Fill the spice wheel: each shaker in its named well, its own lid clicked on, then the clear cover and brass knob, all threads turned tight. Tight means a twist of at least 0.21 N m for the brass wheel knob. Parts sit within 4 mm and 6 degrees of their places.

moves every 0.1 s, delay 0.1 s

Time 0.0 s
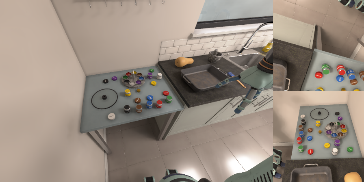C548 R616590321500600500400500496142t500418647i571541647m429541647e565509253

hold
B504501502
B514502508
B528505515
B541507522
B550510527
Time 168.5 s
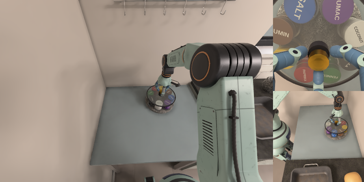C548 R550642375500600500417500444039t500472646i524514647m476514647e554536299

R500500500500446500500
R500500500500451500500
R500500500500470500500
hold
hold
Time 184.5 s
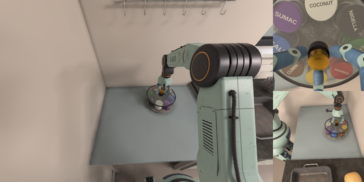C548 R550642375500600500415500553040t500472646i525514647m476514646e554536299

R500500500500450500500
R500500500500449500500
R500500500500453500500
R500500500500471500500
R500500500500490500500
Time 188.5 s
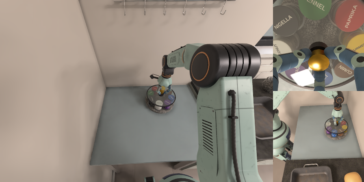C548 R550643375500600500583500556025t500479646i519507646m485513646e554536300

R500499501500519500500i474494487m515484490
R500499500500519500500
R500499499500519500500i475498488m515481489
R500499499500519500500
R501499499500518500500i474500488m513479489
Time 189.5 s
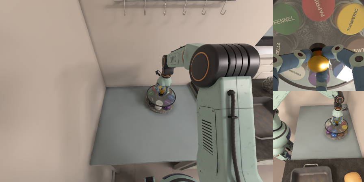C548 R550643375500600500599500490023t500481645i518504646m485515646e554536300

R500499498500519500500t501514493i473504487m512475488
R500499498500519500500
R500499498500519500500
R499499498500519500500
R499499498500518500500
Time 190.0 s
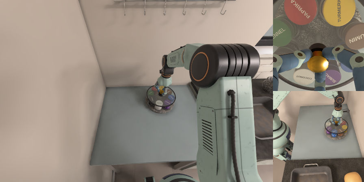C548 R550643375500600500590500456023t500480645i517505646m483513646e554536300

R499499498500512500500
hold
hold
R499499498500509500500
R499499498500516500500
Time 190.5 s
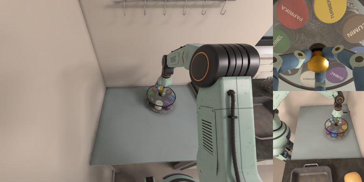C548 R550643375500600500583500444023t500481645i517505646m483513646e554536300

R499499498500518500500
R499499498500517500500t501514493i473505488m513474487
R499499498500511500500
hold
hold
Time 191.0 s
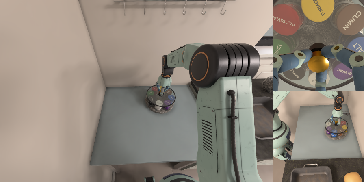C548 R550643375500600500567500426024t500481645i518503645m484515646e554536300

Rt501511495i479502491m512481490
Rt500504499i493500498m504494498
Rt500499500i501501500m499500500
R500498499t500497500i502503500m496501500
R500491499500500500500t500495500i503504500m494501500
R500482498t500482500i515514500m483506500
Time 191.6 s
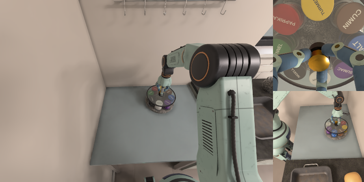C548 R550642375500600500567500425030t500478646i522503646m482516646e554535299

R500474492t500469500i528522499m475510501
R501470483t500475501i522520500m477509501
R501468472i512512500m486506500
R502468463500501500500t500497500i502504500
R502469460
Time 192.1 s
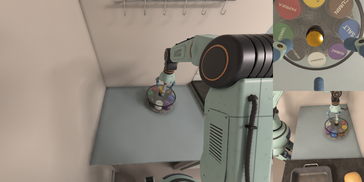C548 R550627366500600501567500425089t500447647i546526646m456526647e554523285

R502472462m499500500
R501479471
R500486481
R500494491
hold
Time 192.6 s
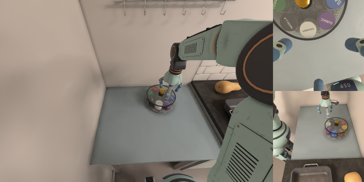C548 R551615350500600501566501425089t500447646i546526646m455527647e555515271

hold
hold
hold
hold
hold
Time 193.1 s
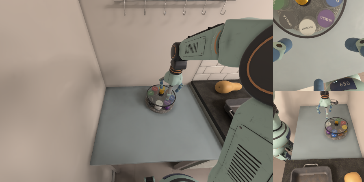C548 R551615350500600501566500425089t500447646i546526646m455527647e555515271

hold
hold
hold
hold
hold
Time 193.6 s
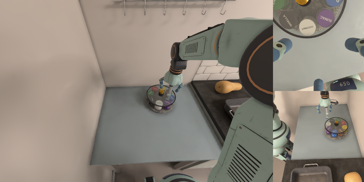C548 R551615350500600501566500425089t500447646i546526646m455527647e555515271

done
